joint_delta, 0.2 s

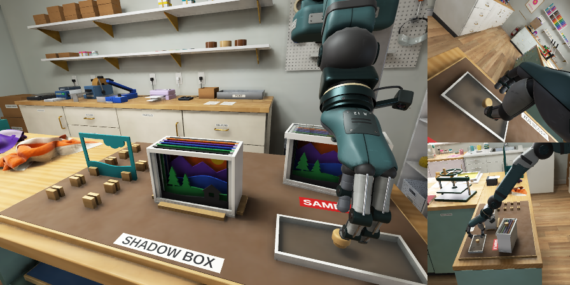R joints -87 86 56 -2 -3, 80 720 76, 4 7 -100, 0 100 7, 44, tips 15 17 125, 21 76 125, 4 76 125. Torso joints 938. Base. Camera 177 981 263, 29 -89 -34, -95 -30 -3

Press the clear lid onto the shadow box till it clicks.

R500515485499500493t500505500i500495500m500495500
